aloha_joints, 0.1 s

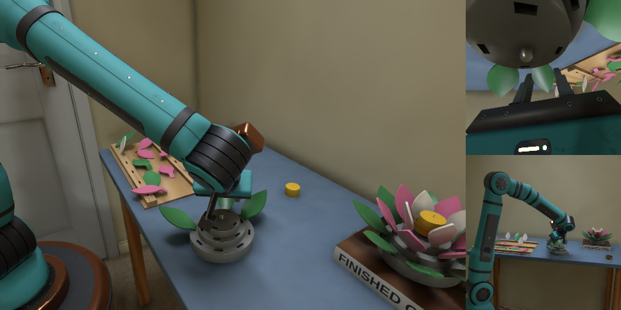R joints 53 6 116 43 74 -120, 523 -364 52, 45 50 -74, -75 67 -1, 41. Camera 203 -792 406, 56 71 -42, 79 -61 2
[0.919, 0.097, 2.020, 0.755, 1.283, -2.086, 0.38]

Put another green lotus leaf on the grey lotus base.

[0.920, 0.098, 2.022, 0.753, 1.282, -2.086, 0.35]
